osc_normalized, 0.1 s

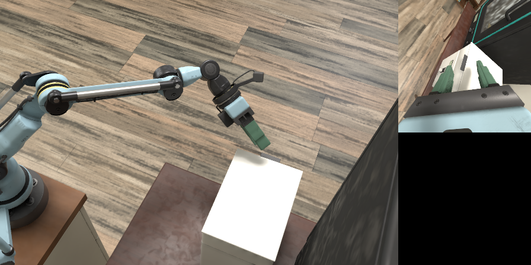R 620 -152 1029, 38 -71 -59, -17 -68 71, 55. Camera 268 -618 1863, 22 53 -82, 93 -35 2

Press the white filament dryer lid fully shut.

[-0.019, 0.029, 0.048, 0.000, -0.002, 0.016, -0.99]
